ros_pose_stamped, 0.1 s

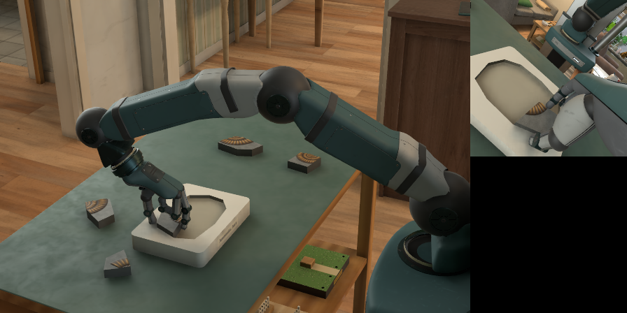R 564 89 49, 0 -11 -99, -100 -7 1, 33, tips 14 13 125, 15 78 126, 6 45 63. Base. Camera -98 1212 882, 37 -80 -47, -91 -41 -2
pose: {position: {x: 0.5638, y: 0.0891, z: 0.0490}, orientation: {x: 0.731, y: -0.680, z: 0.038, w: 0.040}}
gripper: {position: 0.0335}
thumb: {thumb_x: 0.0139, thumb_y: 0.0131, thumb_z: 0.1247}
index: {index_x: 0.0146, index_y: 0.0784, index_z: 0.1259}
middle: {middle_x: 0.0061, middle_y: 0.0448, middle_z: 0.0631}
base: {forward: 0.0000, left: 0.0000, turn_left: 0.000}

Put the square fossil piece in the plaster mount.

pose: {position: {x: 0.5638, y: 0.0892, z: 0.0509}, orientation: {x: 0.730, y: -0.681, z: 0.037, w: 0.040}}
gripper: {position: 0.0344}
thumb: {thumb_x: 0.0141, thumb_y: 0.0133, thumb_z: 0.1246}
index: {index_x: 0.0147, index_y: 0.0778, index_z: 0.1258}
base: {forward: 0.0001, left: 0.0000, turn_left: 0.000}
